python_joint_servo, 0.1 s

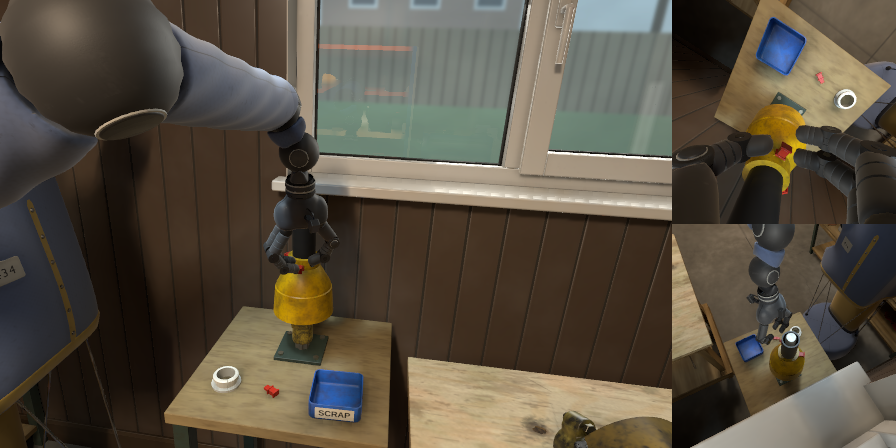R joints 119 14 -99 106 -68 25 -17, 654 158 973, 1 20 -98, -91 -40 -9, 24, tips 0 -24 159, 15 23 160, -15 22 160. Torso joints 492. Base. Camera 767 -661 1340, -5 95 -31, 100 7 4
arm.servo_j([2.078, 0.247, -1.722, 1.857, -1.188, 0.430, -0.291])
arm.gripper.move(0.024)
arm.move_thumb(0.000, -0.024, 0.159)
arm.move_index(0.015, 0.023, 0.160)
arm.move_middle(-0.015, 0.022, 0.160)
torso.move(0.492)
base.move(0.000, 0.000, 0.000)

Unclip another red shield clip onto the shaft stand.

arm.servo_j([2.061, 0.215, -1.715, 1.857, -1.182, 0.405, -0.246])
arm.gripper.move(0.016)
arm.move_thumb(0.000, -0.020, 0.157)
arm.move_index(0.015, 0.020, 0.159)
arm.move_middle(-0.015, 0.020, 0.159)
